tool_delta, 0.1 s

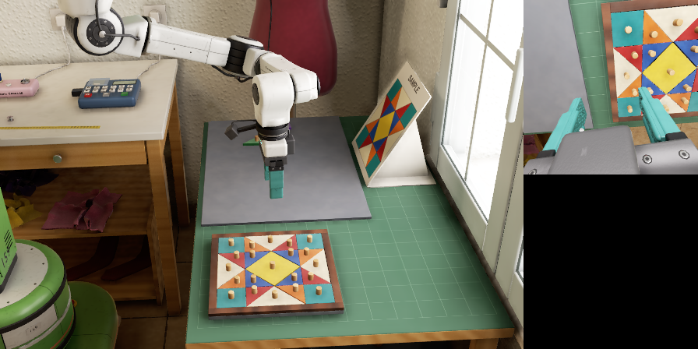R 6 762 1252, 0 100 0, 14 0 -99, 70. Base. Camera 1652, -1 51 86, 100 3 0

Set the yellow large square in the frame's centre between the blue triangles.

done
